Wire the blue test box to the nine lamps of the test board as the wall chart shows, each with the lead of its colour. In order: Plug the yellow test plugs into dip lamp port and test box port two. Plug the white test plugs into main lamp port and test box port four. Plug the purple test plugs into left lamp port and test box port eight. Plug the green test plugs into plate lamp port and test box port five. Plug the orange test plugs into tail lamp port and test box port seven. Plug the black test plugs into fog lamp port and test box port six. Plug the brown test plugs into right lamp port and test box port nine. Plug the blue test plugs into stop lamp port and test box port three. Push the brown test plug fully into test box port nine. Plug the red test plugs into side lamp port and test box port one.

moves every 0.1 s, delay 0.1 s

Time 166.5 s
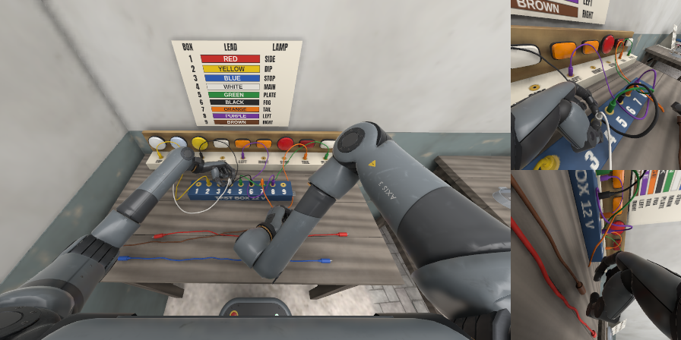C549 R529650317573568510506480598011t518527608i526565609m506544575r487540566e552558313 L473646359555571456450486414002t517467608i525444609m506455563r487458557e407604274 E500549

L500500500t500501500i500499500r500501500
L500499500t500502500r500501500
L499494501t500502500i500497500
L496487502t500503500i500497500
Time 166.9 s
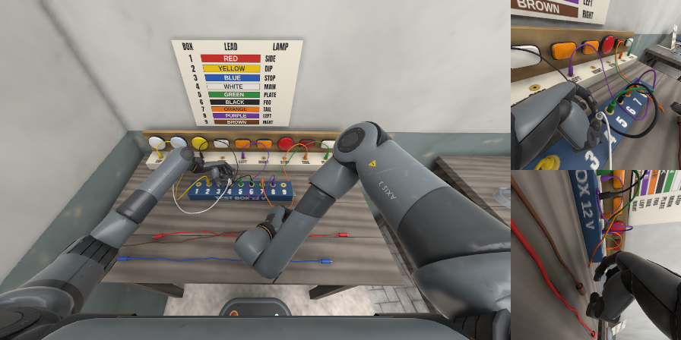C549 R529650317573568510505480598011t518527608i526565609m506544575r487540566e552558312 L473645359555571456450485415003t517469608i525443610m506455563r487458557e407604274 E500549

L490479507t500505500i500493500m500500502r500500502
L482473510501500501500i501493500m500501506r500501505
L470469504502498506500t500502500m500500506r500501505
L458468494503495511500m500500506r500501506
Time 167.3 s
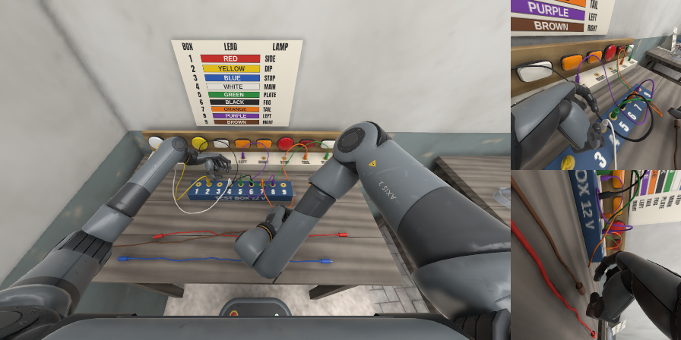C549 R529650317573568510506480598011t518527608i526565609m506544575r487540566e552558312 L467636362554572457451486414011t517473608i526436610m506456567r487459560e404601275 E500549

L452469486504494515500m500500506r500501505
L451470482504494516500t501499500r500500504
L452472480504494517500
L452475479504494518500m500500501r500500501
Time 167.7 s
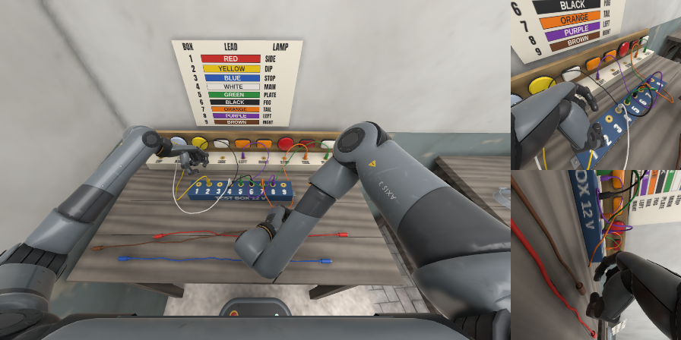C549 R529650317573567510506480598011t518527608i526565609m506544575r487540566e553558312 L445623356541585467464482409011t517473608i526435610m506456574r487460566e390593267 E500549

L451479476504493519500r500500501
L451485472505492520500
L452492469505492521500
L453498467505492522500
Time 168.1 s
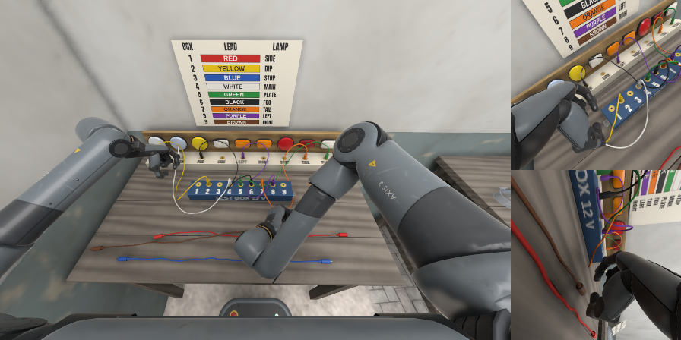C549 R529650317573568510506480598011t518527608i526565609m506544575r487540566e552558312 L422615346517596478481481404011t518472608i526435610m506456574r487460567e378582252 E500549

L455504466505491522500
L457508465506491522500
L459512465506491522500
L461515465505491522500
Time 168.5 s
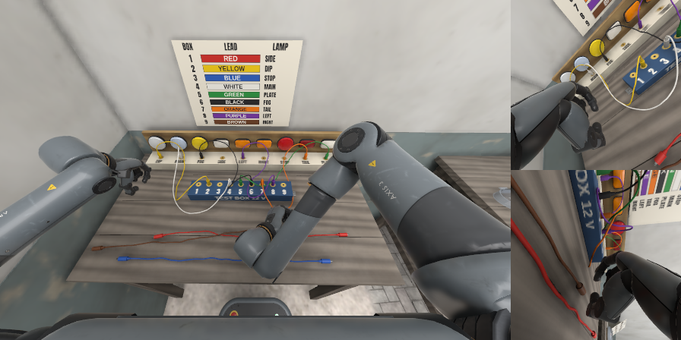C549 R529650317573568510506480598011t518527608i526565609m506544575r487540566e552558312 L401617331487598487499487401011t518472608i526435610m506456574r487460567e373574231 E500549

L462518465505491523500
L462521464506491523500
L462525464506491522500
L461528464506490522500
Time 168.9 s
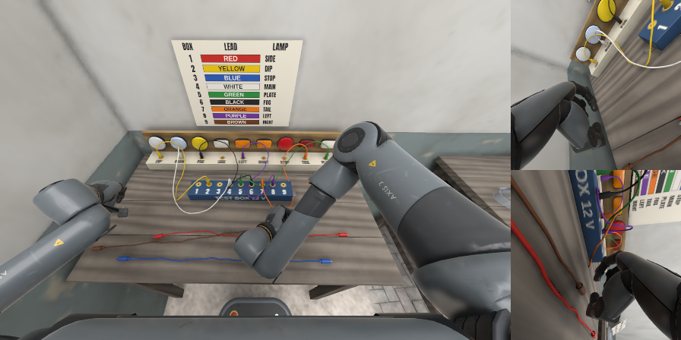C549 R529650317573568510506480598011t518527608i526565609m506544575r487540566e552558312 L384624315457590492515499401011t518472608i526435610m506456574r487460567e377574212 E500549

L463532465506491521500
L466534468505492519500
L471536474504493516500e512511486
L478535480503495512500
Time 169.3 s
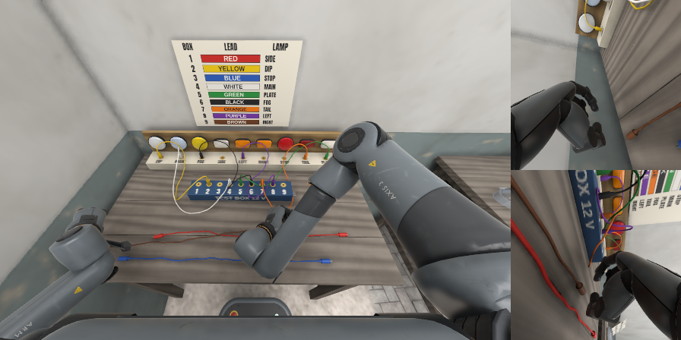C549 R529650317573568510506480598011t518527608i526565609m506544575r487540566e552558312 L368637301434575492526513404011t518472608i526435610m506456574r487460567e384578199 E500549

L486531487501497508500
L493527492500498504500
L497520496500499502500
L498513498
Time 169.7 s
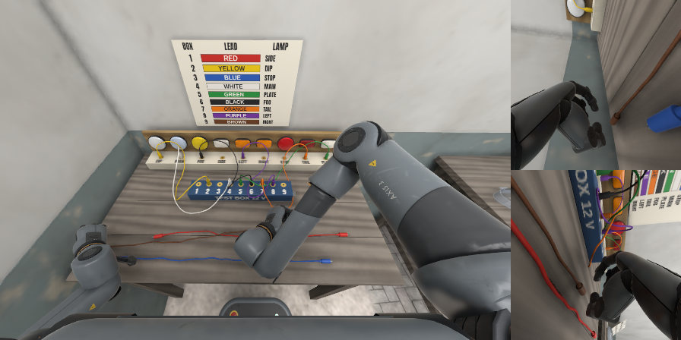C549 R529649317573568510505480598011t518527608i526565609m506544575r487540566e553558312 L363650296427567491529518406011t518472608i526435610m506456574r487460567e388583197 E500549

L499506499
hold
hold
hold
hold
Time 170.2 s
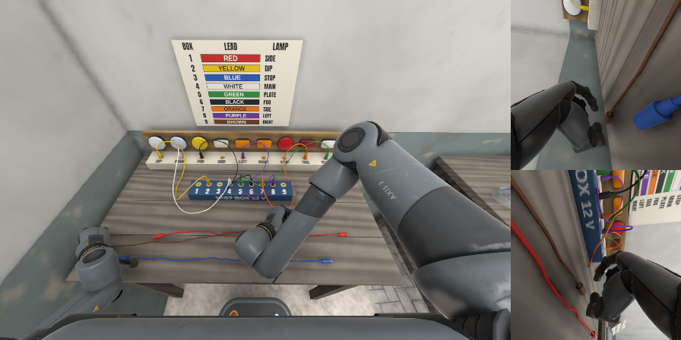C549 R529649317573568510506480598011t518527608i526565609m506544575r487540566e552558312 L362652296426567491528518406011t518472608i526435610m506456574r487460567e388585197 E500549

R500502499t500501500e495499500 L500502500i500502499
R499505499t500506498i499495498m500500499r500500499e491498500 L501505501501500500500t500495498i499506497m500500499r500500499
R498508499t500502500i500498500m500500501r500500501e490499500 L501508501t500498500i500503500m500500501r500501500
R498510498t500505499i499496499m500500499r500500499e488502499 L501510501t500496499i500503499m500500499r500500499
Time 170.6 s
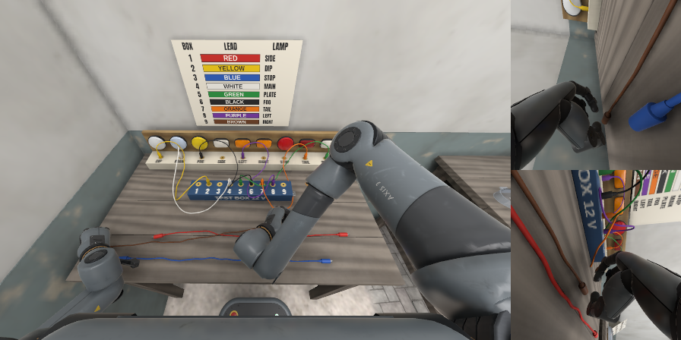C549 R528651317573567510505480598007t518530607i525563608m506544574r487540566e551558312 L362653296427567491528519406007t518470607i525438608m506456574r487460566e389586197 E500549

R499510498t501511496i499491496m500500497r500500498 L501510500t501492497i500507497m500500497r500500497
R500509499t500499500i500499500m500499500r500500501 L500509500t500501500i500501500m500500501r500500501
R500508500499500500500t501504498i500495498m500500499r500500499 L500507500t499503501i500497501m500500502r500500501
R500508500t500493503i501506503m500500502r500500502 L500506500i501495502m500500502r500500502
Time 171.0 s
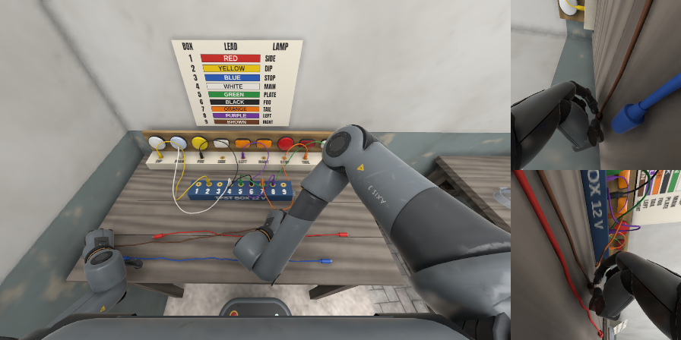C549 R528655316573567510505480598000t517535605i525559606m506543573r487540566e547559312 L363658296426567491528519406002t518467606i525441607m506456574r487460566e390588199 E500549

R500505500i501505503 L500504501
R500503499t500494502r500500501 L500503500i500499501
R500502500t500495502
Ri500500501 Lt501500501
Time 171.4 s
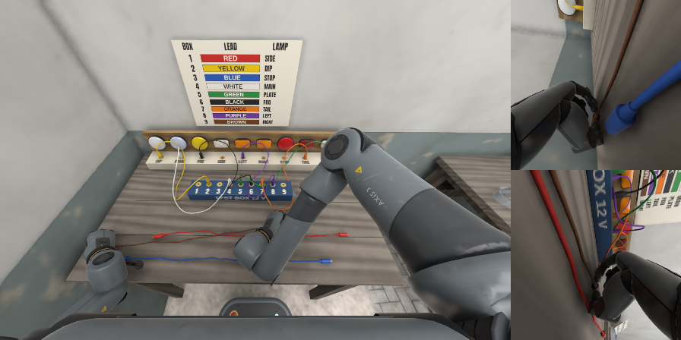C549 R528657316573567509506480598006t517531607i525563609m506544574r487540567e547561312 L363659296426567492528519406007t517470607i525438608m506456575r487460567e390589199 E500549

Ri500500501 Li500499501
Ri500500501
Rt501501500i500497500 Lt501497500i500502501
Rt501504500i500495500 Lt501495500i500504501
Rt501505500i500495500
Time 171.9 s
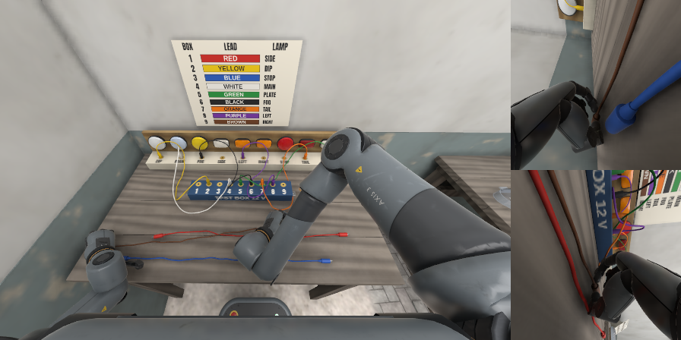C549 R528657317573568509506480598007t516529608i525562609m506544575r487540567e547561312 L363658297426567492528519406005t517469608i525438609m506456575r487460567e390589199 E500549

Ri500495500 Li499505500
R501502499t501504500i500495500 Lt500500499i500503499
Rt501501499i500497499 Lt501494497i500508496m500500498r500500498
Rt502507496i500492496m500500498r500500498 Lt502488494i499512493m500500497r500500497
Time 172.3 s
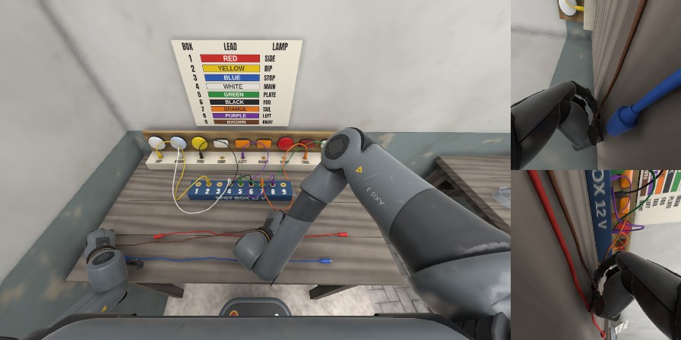C549 R528657316573568510506480598002t517533609i525558610m506544575r487540567e547561312 L363658297426567492528520406002t517466608i525440609m506456575r487460567e390589199 E500549

Rt503514493i499486492m500500497r500500497 Lt502487493i499513492m500500497
Rt503515492i499485491 Lt502487493i499514492m500500497r500500497
R500499499m500500497r500500497 L500500498m500500497r500500497
R499496499m500500497r500500497 L501497498t503487494m500500497
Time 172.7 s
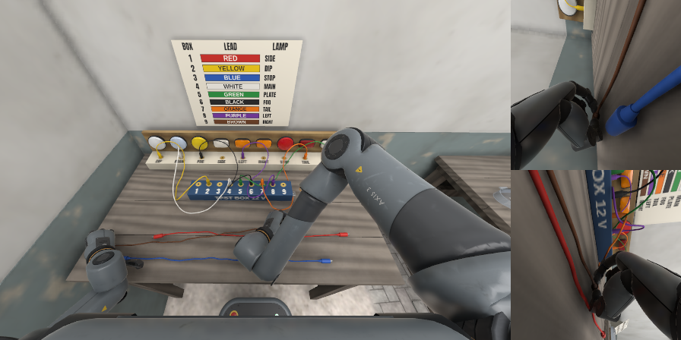C549 R528657316573568509506480598001t516534607i525558609m506544572r487540564e547561312 L363658297426567492528519406000t516465606i525441608m506456571r487460563e390589199 E500549

R498490500t503513494i499486492m500500497 L502491499m500500497r500500497
R498486500t502508497i499490495m500500497r500500497e494484501 L502486500t503492496i499511494m500500497e496492499
R498484500t502506497i499492496m500500497e487477501 L502485500t503496498i500507496m500500497r500499497e495491499
R498484500m500500497r500500497e486478500 L503485501m500500497
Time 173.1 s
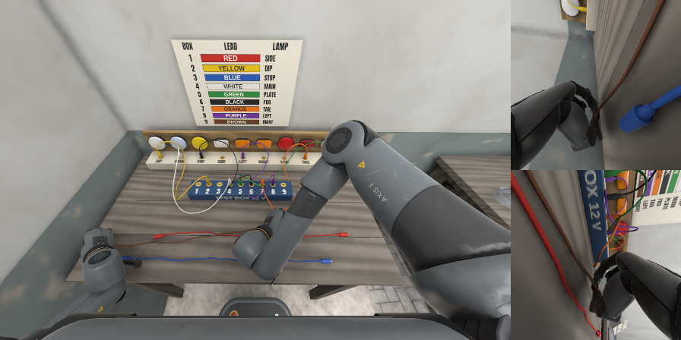C549 R527652316573568509505481598000t515534607i525557610m506544568r487540560e546557312 L363654296426567491528519406000t516465607i525441609m506456567r487460560e389587198 E500549

R498487500m500500497r500501497e488481500 L502488501m500500497r500499498
R498491500m500500497e492486499 L501491500m500499498r500499498
Re496493499 L501495500
R500499500m500501499r500501499 L501498500
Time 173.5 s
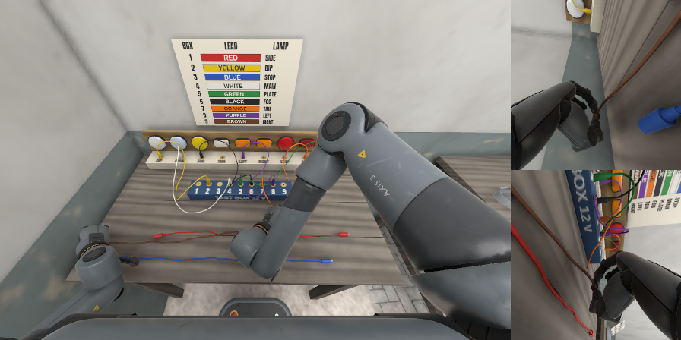C549 R527647316573567509505481598001t515533607i525557610m506544564r487541557e542549312 L364649296427567491528519406001t517466607i525441609m506455564r487458557e388585197 E500549

hold
hold
R503494502499498502500t503508497r500501500 L505494503502499498500t501493497i499507496r500499500
R507487505497496506500t503510496i499490494 L512486506504497495500t501491496i499509495
R511479508494495510500 L519478510506495491500
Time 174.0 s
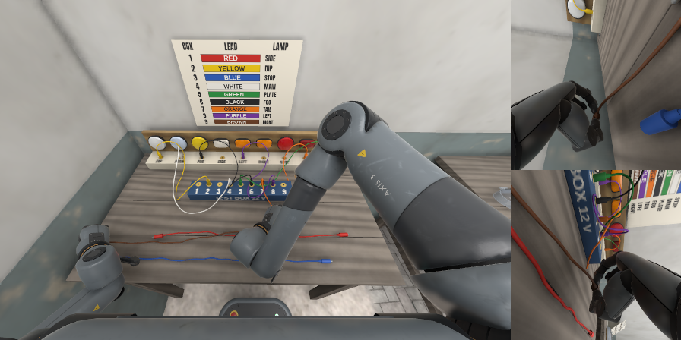C549 R527646316572568510504481598001t516533607i525557610m506545564r486542556e542547312 L365648297427568492529520406001t517466607i525441609m506455564r486458556e389584197 E500549

R515473510491493513500t503512495i499488493 L525471514508494488500i499510495
R519468513489491516500t504514493i499486491 L530465519511492485500e505515507
R520465515488490518500t504517492i499484490 L533463521512491483500e505520513
R519466515489490517500t505519491i499482488e569450460 L532465522512491484500t503490496i499511494e506523519
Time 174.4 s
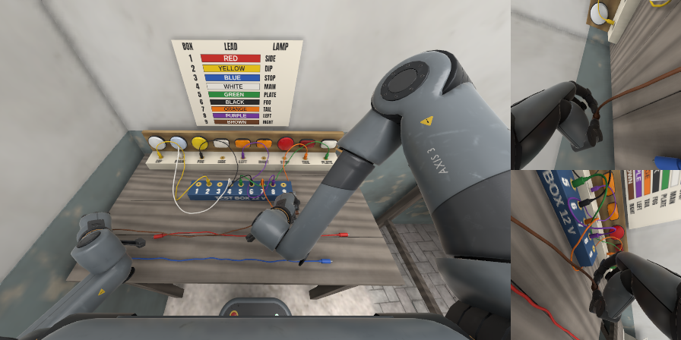C549 R533635321557582507496494600001t515534607i525557610m506545564r486543556e562527309 L376637303442581495542525413001t516466607i525442609m506455564r486457556e391589198 E500549

R515473514491491514500t505520489i498481486e543454460 L528468522511492485500t503491496i499510494
R508486509494495508500t506522487i498479483e515470475 L520478516508494488500
R501496503498499503500e502489492 L508491507
Rt507520489i499480485
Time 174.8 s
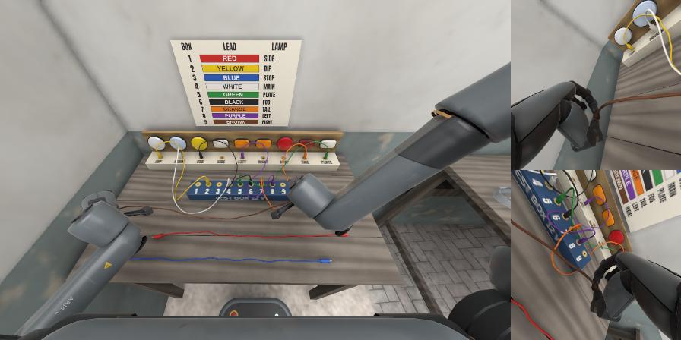C549 R538625326539592502483505598000t514535607i525557610m506545564r486543556e580508295 L388624312461592503558527423001t516466607i525442609m506455564r486457556e392599207 E500549

R499500500t507516492i499483488m500500499r500500499
Rt506511495i499487492m500501498
R501500500t505510496i499488493m500500499
hold
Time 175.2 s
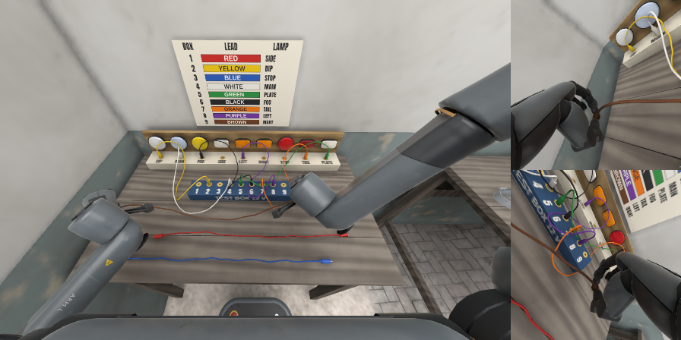C549 R538625326539592502484505599000t515534607i525557610m506545563r486543556e581508294 L389623313462592503558527423001t516466607i525442609m506455564r486457556e393599207 E500549

hold
hold
L500500500
hold
